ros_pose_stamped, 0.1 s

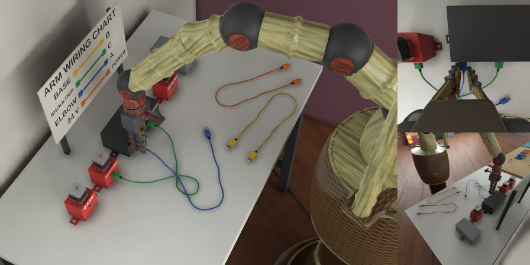R 627 388 879, -1 0 -100, 41 -91 -1, 15. Base. Camera -297 932 2338, 46 -39 -80, -66 -75 -1
pose: {position: {x: 0.6269, y: 0.3878, z: 0.8786}, orientation: {x: -0.978, y: -0.209, z: 0.002, w: 0.003}}
gripper: {position: 0.0155}
base: {forward: 0.0000, left: 0.0000, turn_left: 0.000}

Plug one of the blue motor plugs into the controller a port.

pose: {position: {x: 0.6361, y: 0.3917, z: 0.8810}, orientation: {x: -0.978, y: -0.208, z: -0.004, w: 0.004}}
gripper: {position: 0.0000}
base: {forward: 0.0001, left: 0.0001, turn_left: 0.000}
